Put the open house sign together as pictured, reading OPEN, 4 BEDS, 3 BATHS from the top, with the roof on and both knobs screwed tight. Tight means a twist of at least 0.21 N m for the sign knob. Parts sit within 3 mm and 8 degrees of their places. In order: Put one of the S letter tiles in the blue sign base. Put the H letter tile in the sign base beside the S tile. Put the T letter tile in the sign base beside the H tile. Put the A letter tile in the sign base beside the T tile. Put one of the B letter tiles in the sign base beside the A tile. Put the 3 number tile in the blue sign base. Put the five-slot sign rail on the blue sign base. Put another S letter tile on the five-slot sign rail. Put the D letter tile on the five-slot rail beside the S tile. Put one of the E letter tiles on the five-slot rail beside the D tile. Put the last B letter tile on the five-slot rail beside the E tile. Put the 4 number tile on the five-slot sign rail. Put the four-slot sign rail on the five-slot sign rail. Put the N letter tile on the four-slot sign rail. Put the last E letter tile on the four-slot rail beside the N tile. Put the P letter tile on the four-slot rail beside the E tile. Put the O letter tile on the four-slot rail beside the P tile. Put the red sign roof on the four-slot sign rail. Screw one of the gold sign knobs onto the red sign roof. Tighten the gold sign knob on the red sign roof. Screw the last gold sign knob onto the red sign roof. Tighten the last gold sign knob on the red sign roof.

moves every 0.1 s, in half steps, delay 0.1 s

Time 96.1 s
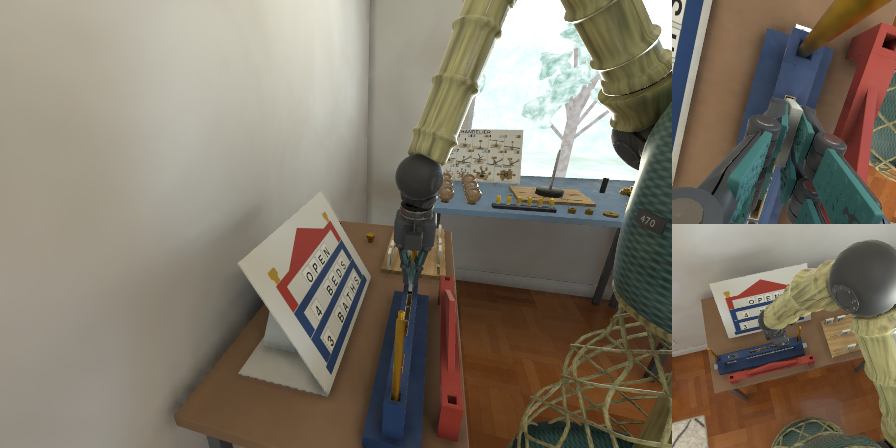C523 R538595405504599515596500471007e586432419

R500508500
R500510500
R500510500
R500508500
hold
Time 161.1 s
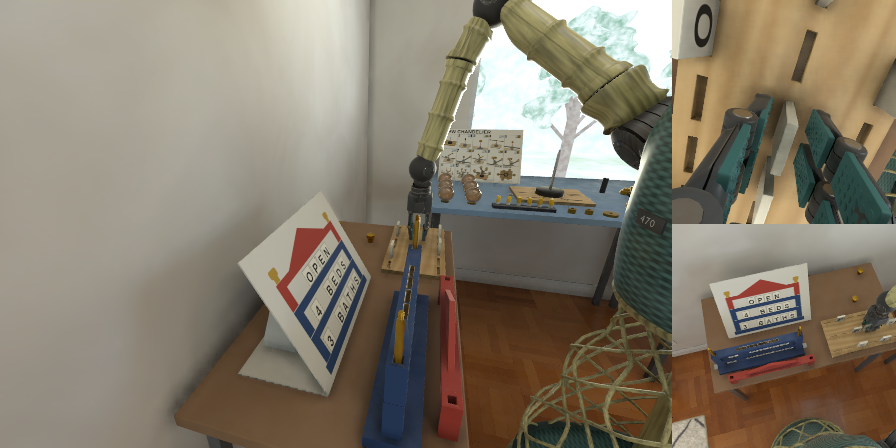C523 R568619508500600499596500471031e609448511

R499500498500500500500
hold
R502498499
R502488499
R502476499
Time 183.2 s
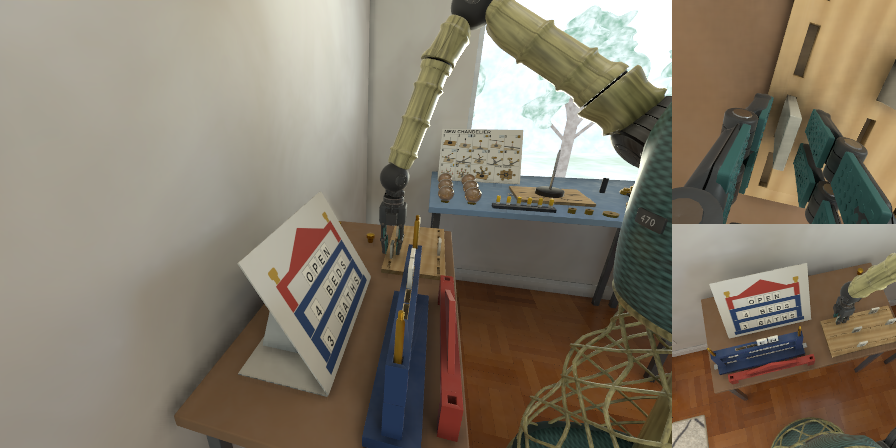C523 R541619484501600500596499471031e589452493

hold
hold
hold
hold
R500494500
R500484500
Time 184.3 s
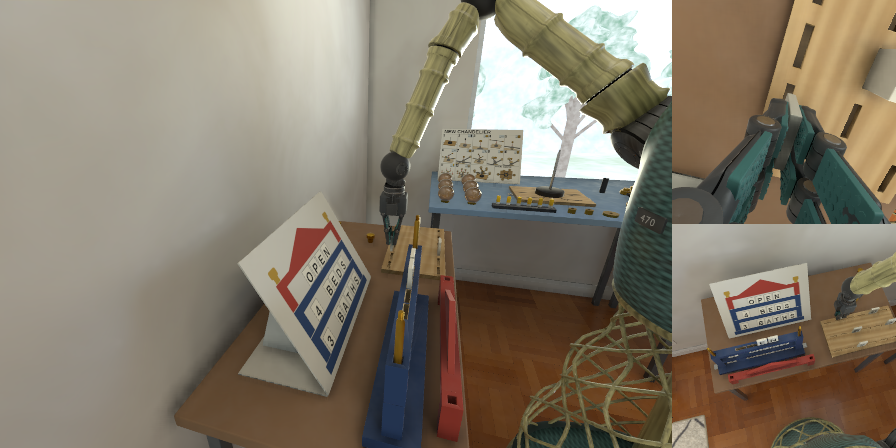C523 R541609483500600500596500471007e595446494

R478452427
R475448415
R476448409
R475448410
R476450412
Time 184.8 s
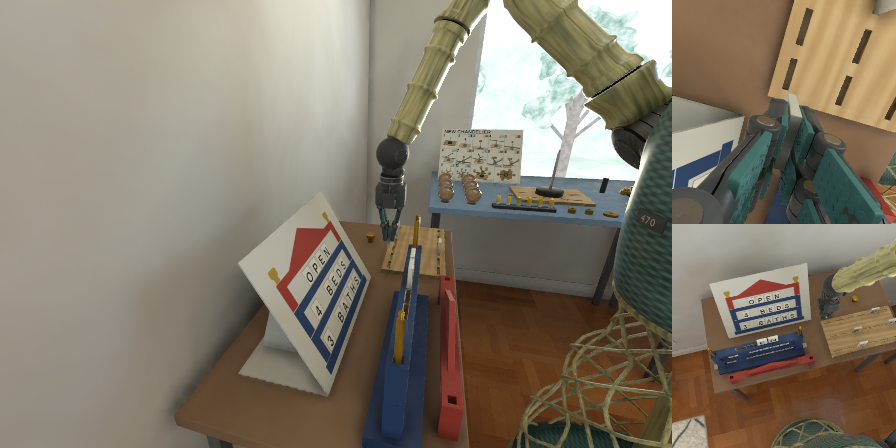C523 R534596461501600500596500471007e595437481

R476448409
R477448411e505478457
R477448411e504480460
R476448409e505480457
R478448408e506480455
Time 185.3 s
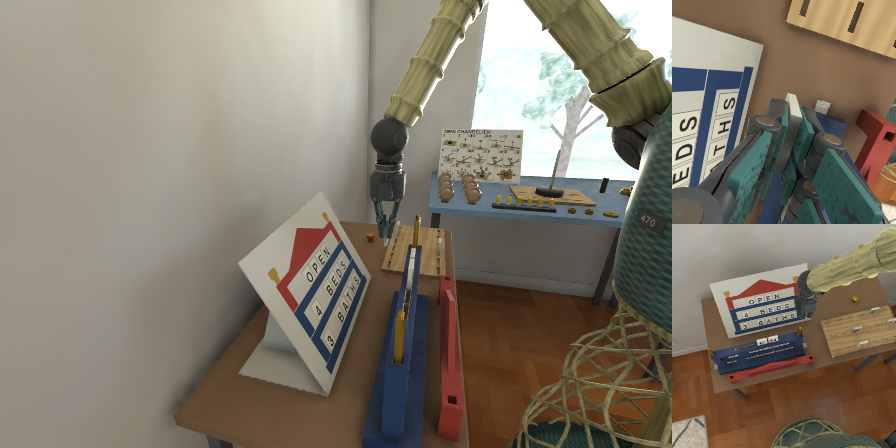C523 R528582437501600500596499471007e595430467

R480448407e506482455
R484448410e506482455
R490448408e507482454
R498450406500500500500e511482452
R501450404
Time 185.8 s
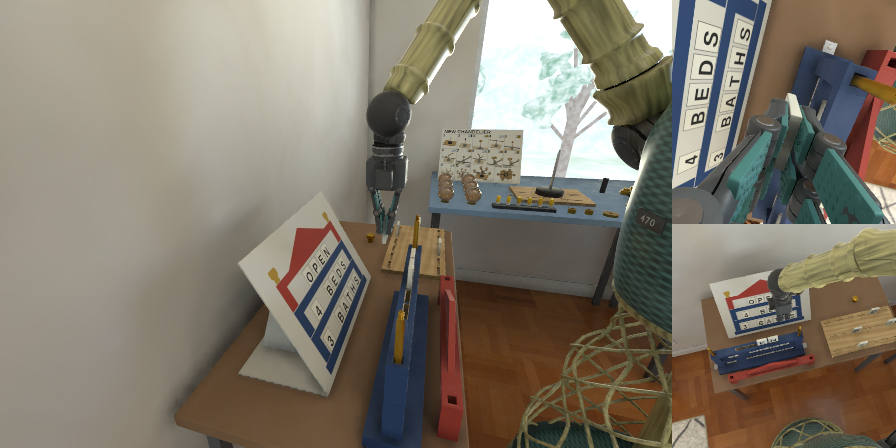C523 R524566409501600500596500471007e598423450

R507458405
R511466401
R515482400
R517500399
R515522412
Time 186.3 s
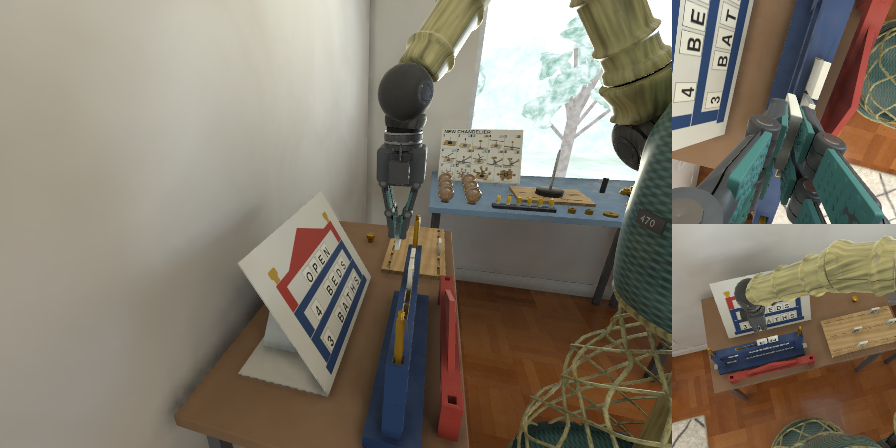C523 R527559385501600501596500471007e600420437

R512544430
R506556459
R502558485498500501500
R501548497
R501534502
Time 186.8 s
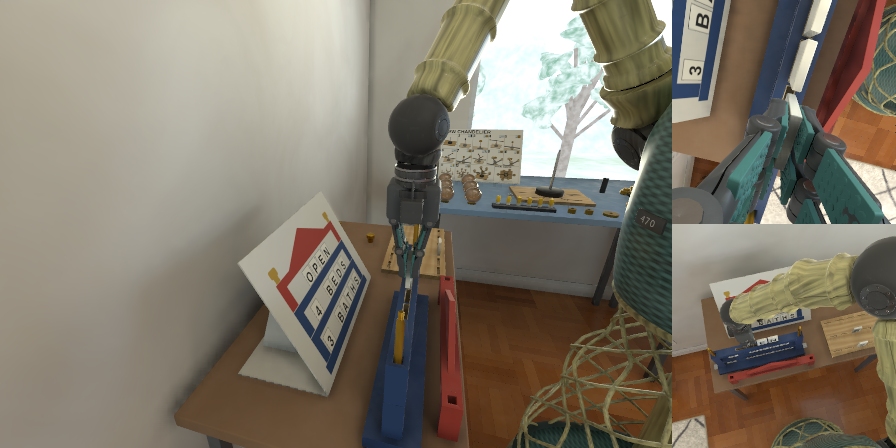C523 R529571372501600500596499471007e593425423

R501518502
hold
hold
R500500500
hold
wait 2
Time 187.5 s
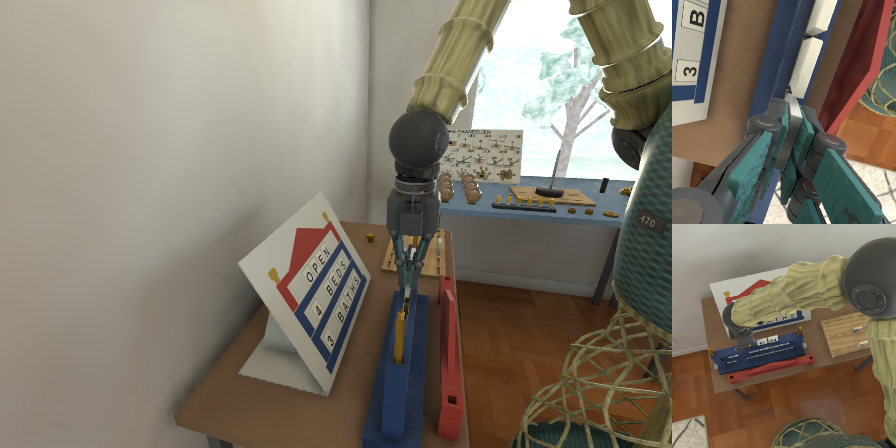C523 R529575372501600500596499471007e591427422

R501500502
hold
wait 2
R502502499
R501504497
R501508497
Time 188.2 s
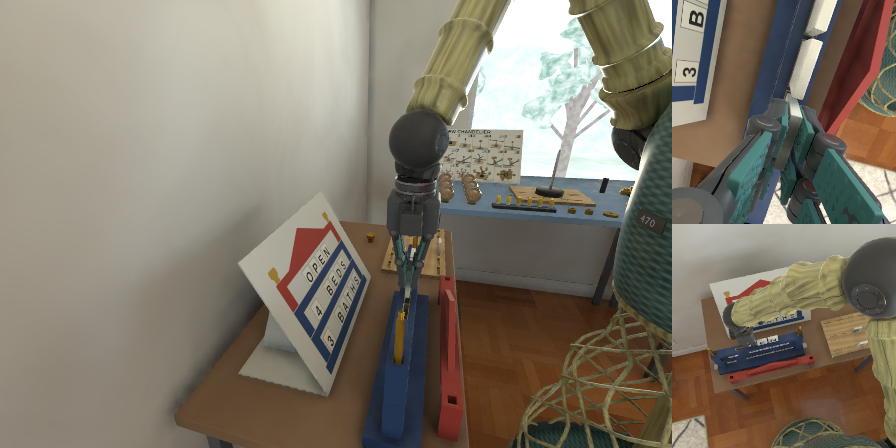C523 R529575372501600500596499471007e591427422

R500510500
R500510500
R500510500
R502510499
R502510499
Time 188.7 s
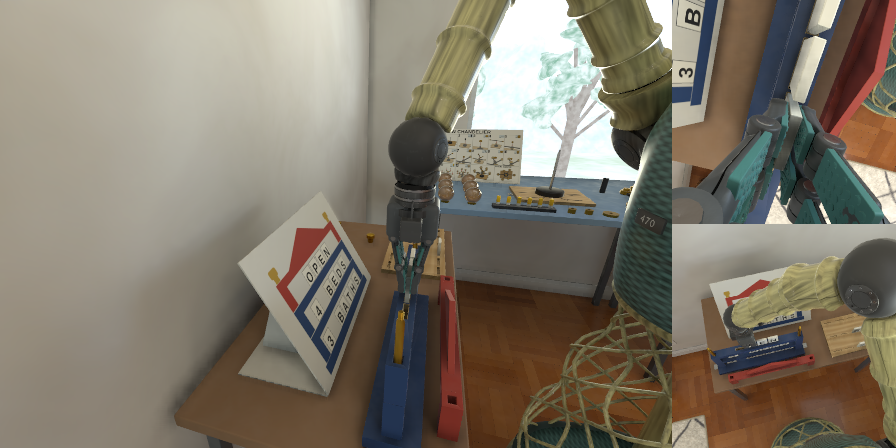C523 R529578372501600500596499471007e589429421

R500510500
R500510500
hold
R502502499
hold
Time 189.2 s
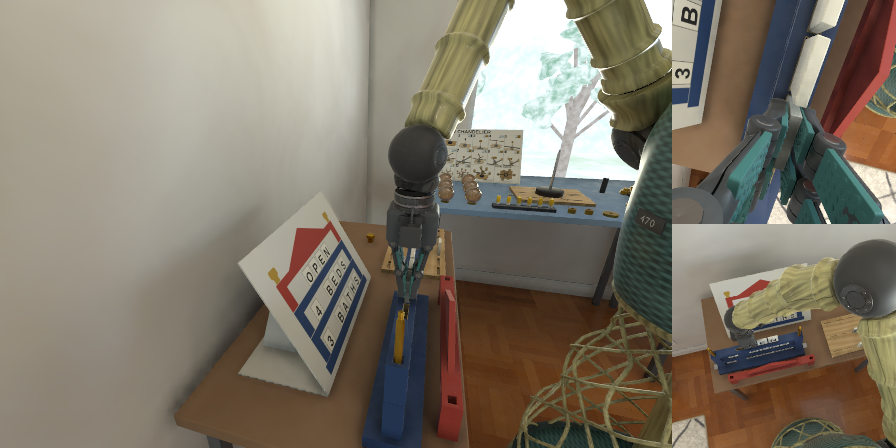C523 R529580372501600500596499471007e588430420

hold
R500502500500500500523
hold
hold
hold
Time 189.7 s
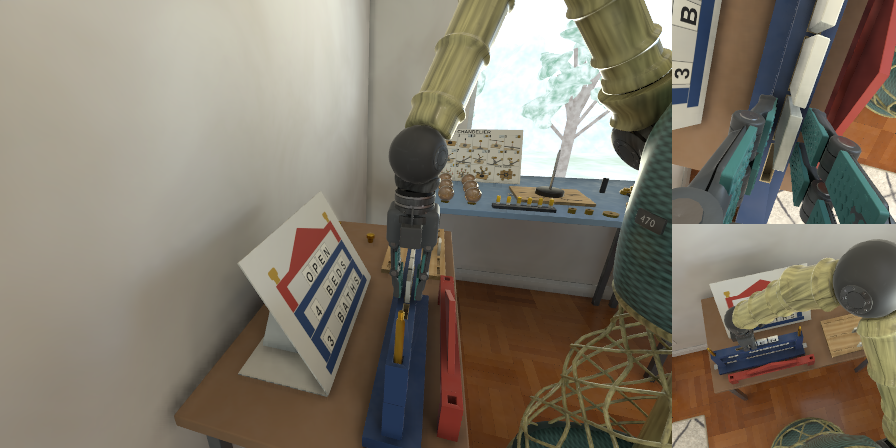C523 R529581372500600500596499471031e588430420

R500498500
R500488500
R500476500
R500458500
R499444503
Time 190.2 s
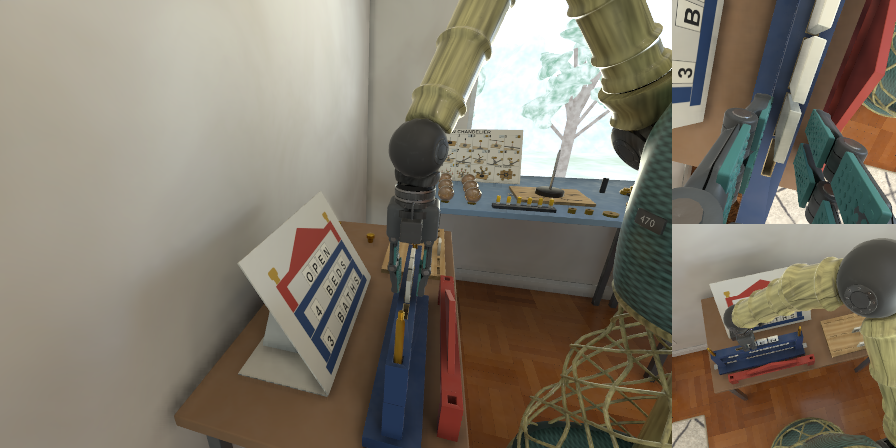C523 R529577372501600500596499471031e589429421

R499450517
R497464539
R496476568500500500500
R495478589
R493480602
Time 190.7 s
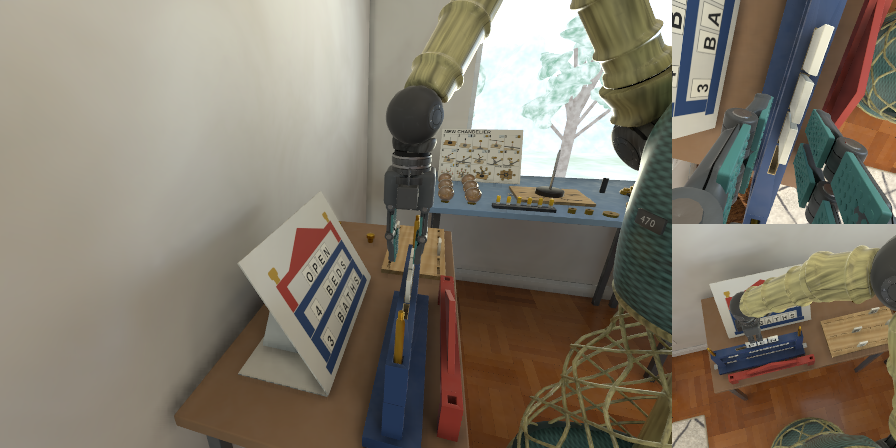C523 R528567383500600500596500471031e596423430

R493482606
R496488607
R496492607
R497500609
R502508608
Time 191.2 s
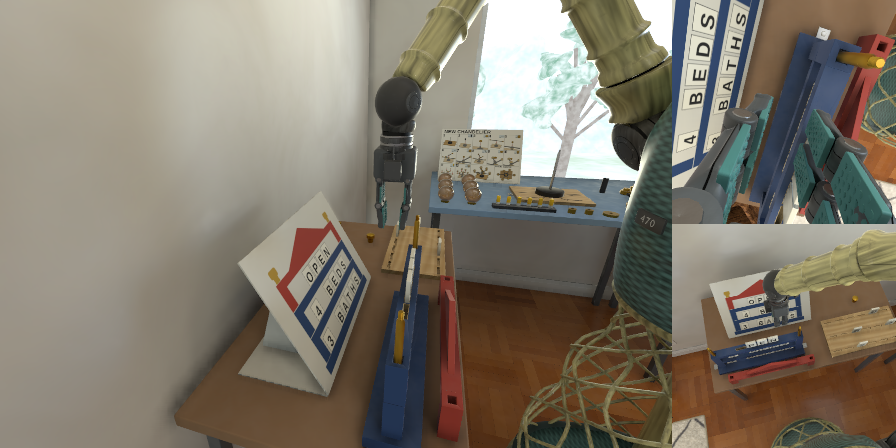C523 R527563412500600499596500471031e602421451

R505522606
R509532602
R517544595
R522550592
R527550593
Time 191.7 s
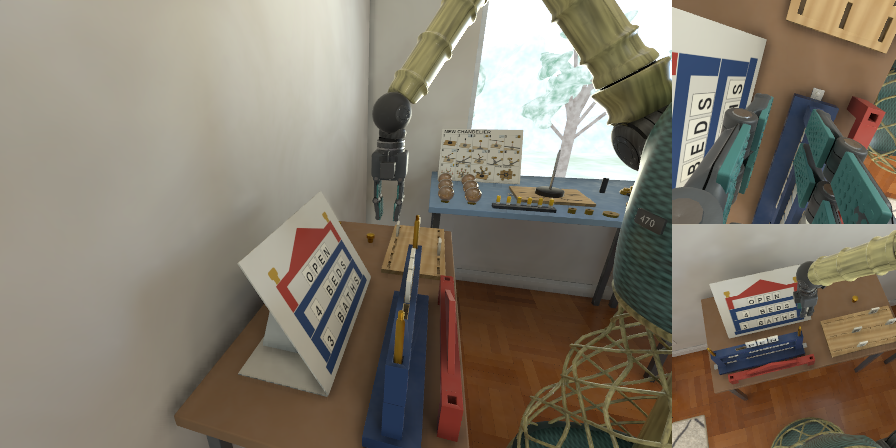C523 R530572440500600499596500471031e605424469

R529548592e506520557
R533546592e507522559
R533546594e509522555
R528542595e512522551
R527540593e513524553
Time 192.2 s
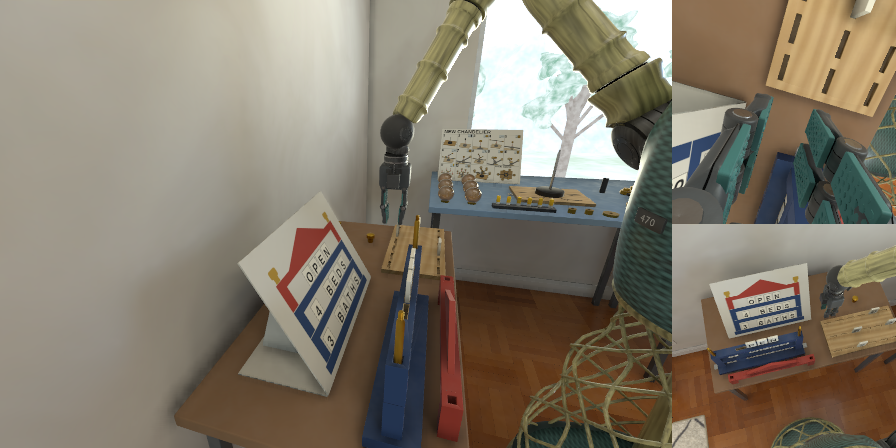C523 R538585466500600500596500471031e607430485

R528538598502500499500e517524555
R528536598e518526554
R526534599e521528555
R526534599e524530556
R525534597e525532557
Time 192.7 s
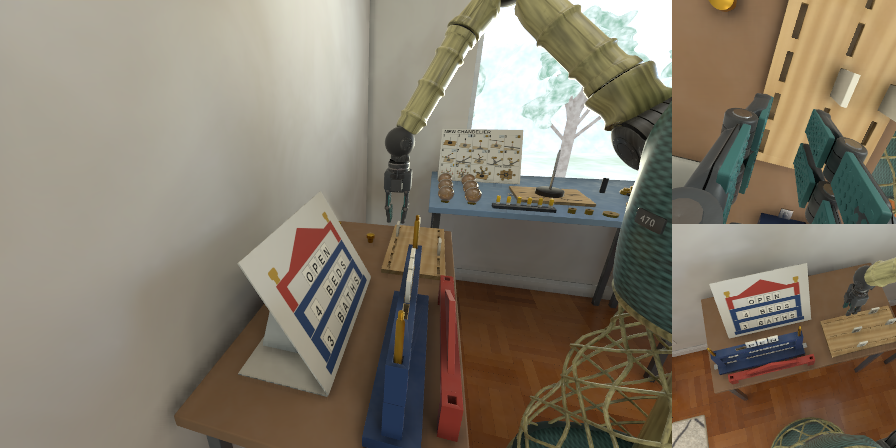C523 R545595493500600500596500471031e612438501

R523532598500500500500e526532556
R524532600e528534555
R524532595e529536553
R520528581e524532544
R514522566e518526534
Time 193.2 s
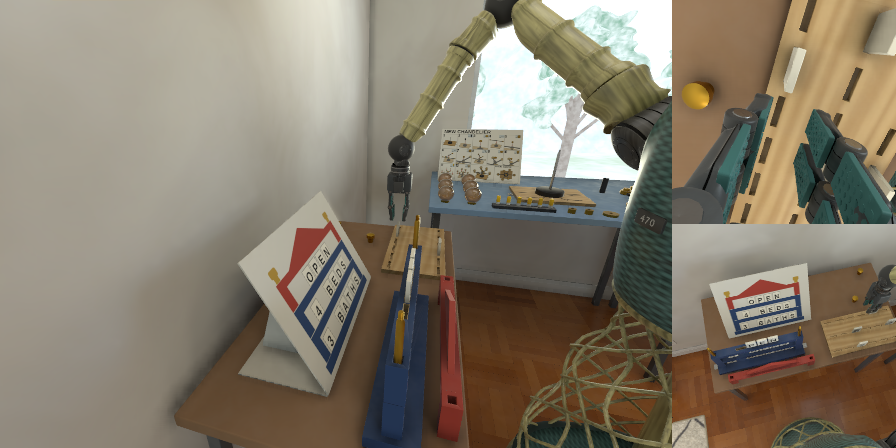C523 R552604519500600499596499471031e621447518

R508520537e504520519
R502520511
R501512497
hold
R502498499
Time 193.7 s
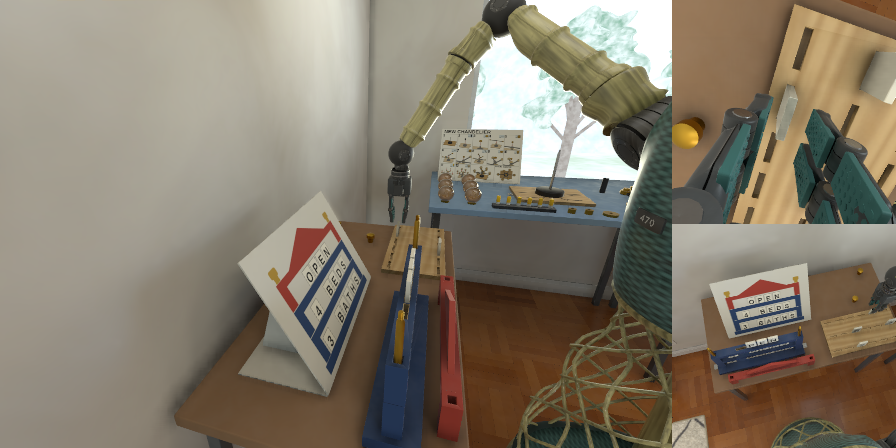C523 R553609526500600500596499471031e622453523

hold
hold
R499508498
R500518500
R500534500
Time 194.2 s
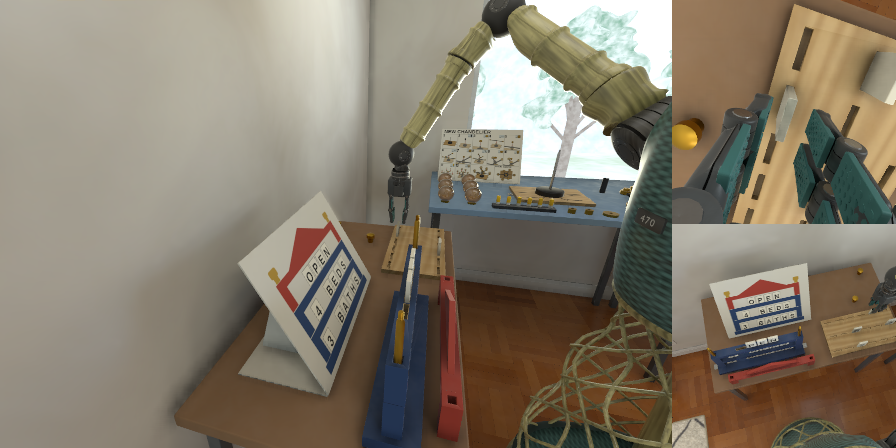C523 R553610526500600500596500471031e621453523

R500542500
R501536502
R500522500
R502510499
hold
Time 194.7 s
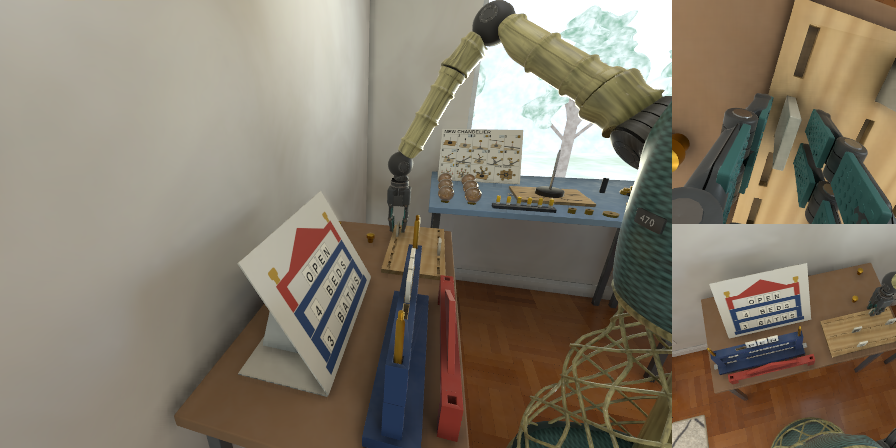C523 R554619527501600500596499471031e616458524

hold
R499498498500500500470
hold
hold
hold
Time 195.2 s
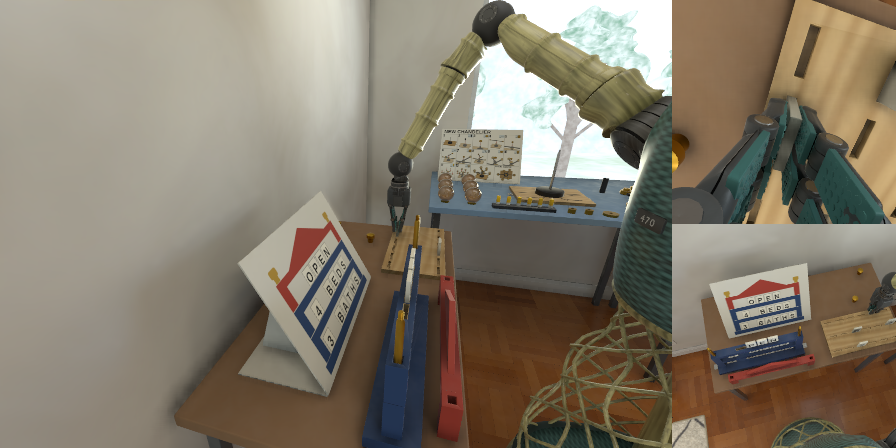C523 R554619527500600500596499471008e616458524

R502498499
R502490499
R499478498
R499460498
R500450496
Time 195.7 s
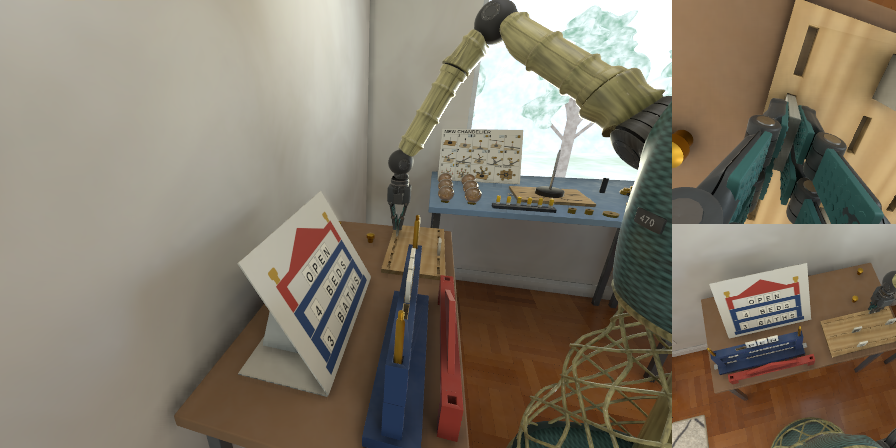C523 R553616526500600500596500471007e617457523

R496452477
R489462453
R480464428e481466460
R476462412e476464452
R475458403e474462444
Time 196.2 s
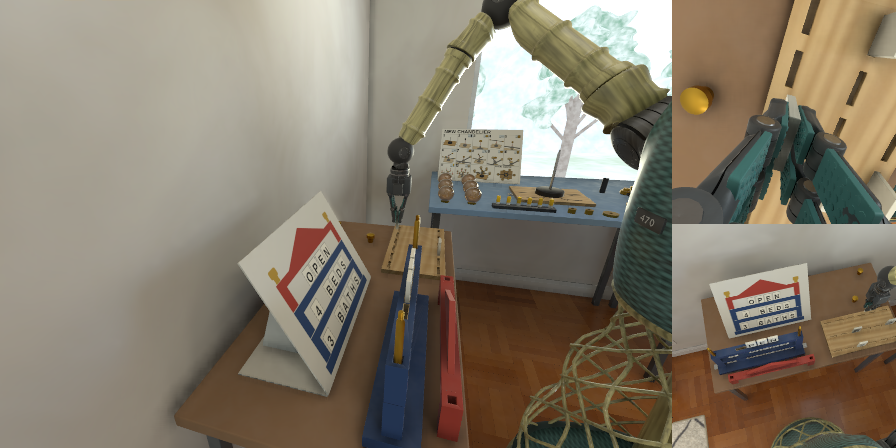C523 R550604515500600500596500471007e619448517

R474458401e476464444
R474458401e478464443
R473460404e480468447
R474458401e482470446
R474458401e484472446
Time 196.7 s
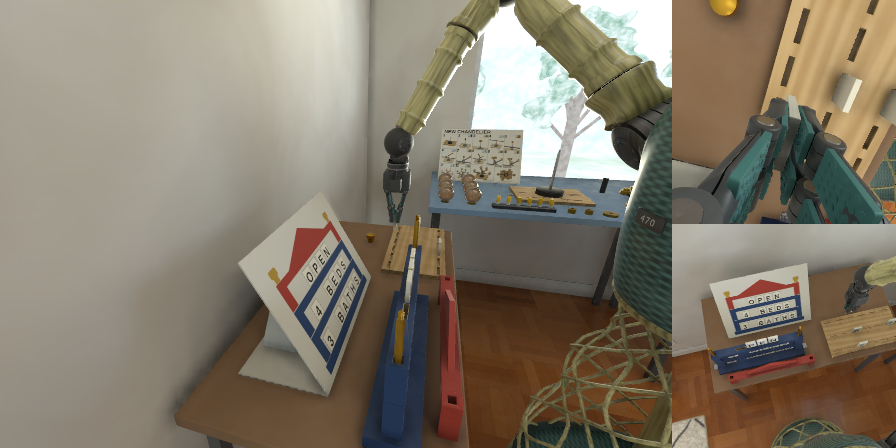C523 R543593488500600500596500471007e611438501

R473458404500500500500e484474446
R473458404
R472456402
R473456404
R473456404
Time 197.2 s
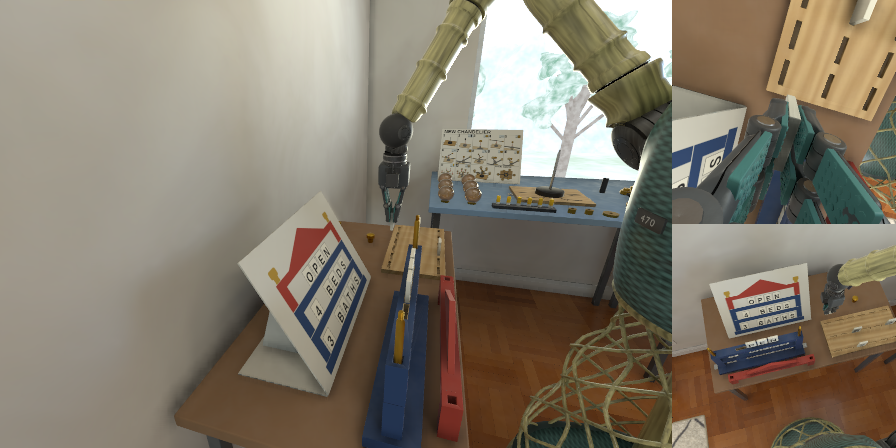C523 R536582462500600501596500471007e607430484

R472456402
R473458404
R475458403
R480460403
R484462398
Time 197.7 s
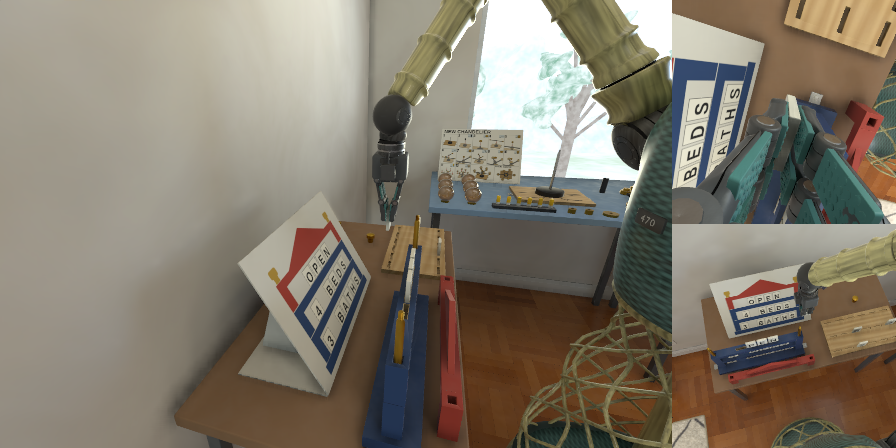C523 R529570436500600500596500471007e604424468

R490468397
R495472394
R498472394
R499472396
R497474397
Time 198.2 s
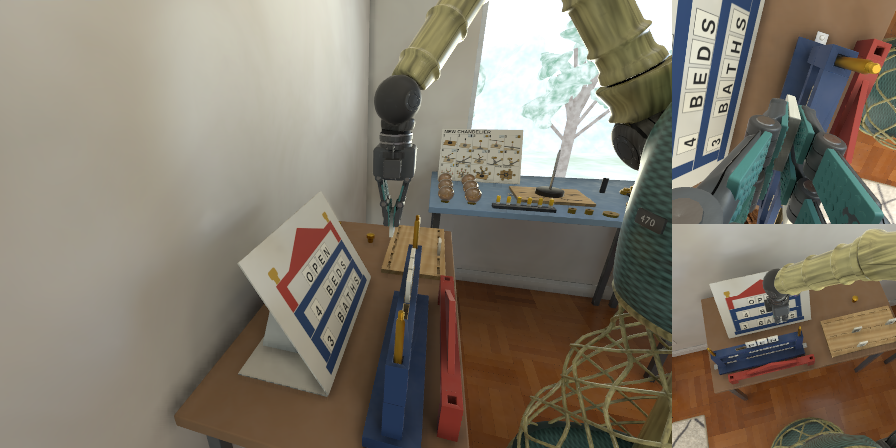C523 R527562407500600501596500471007e602420451

R495478394
R494484392
R494492392
R498506394
R496520400
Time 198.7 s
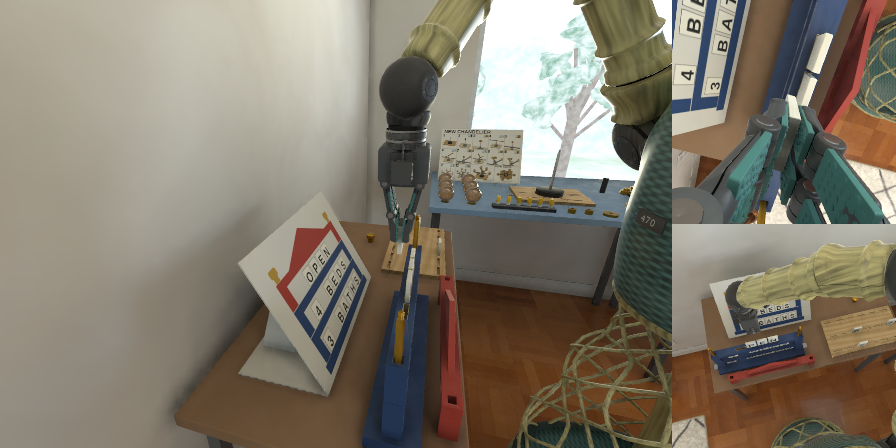C523 R526557378501600500596499471007e599420432

R498540415
R498556438
R500560465
R501556490
R501542502
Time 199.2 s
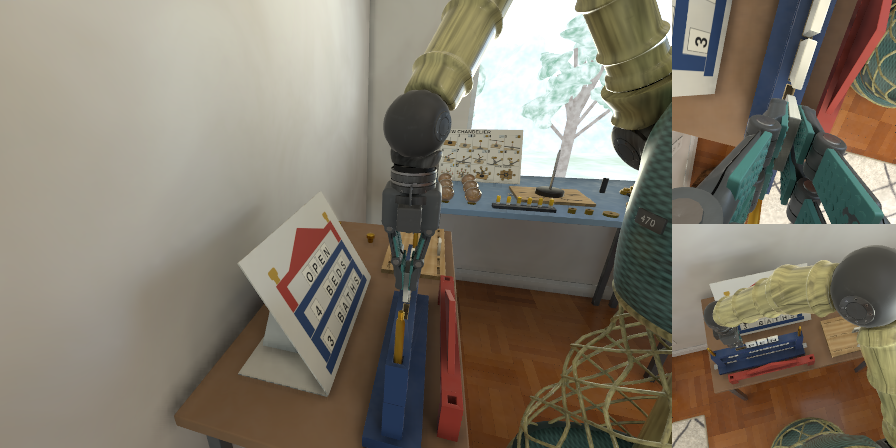C523 R525570361501600500596499471007e591427416

R501530502
R500514500
hold
hold
hold
